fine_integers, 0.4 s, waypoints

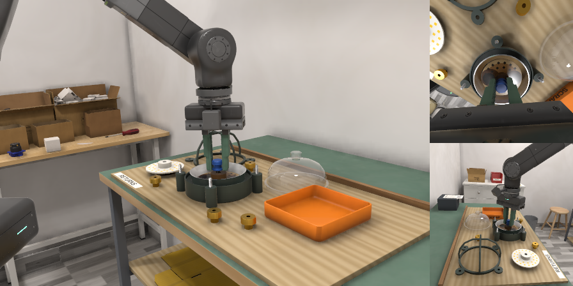R 551 145 66, 0 -2 -100, 99 -11 0, 21. Camera 616 -608 298, -9 97 -24, 100 8 -5
55068,14531,6634,23331,20852,-147,2077

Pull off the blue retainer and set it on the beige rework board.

55078,14491,7473,23373,20889,29,10
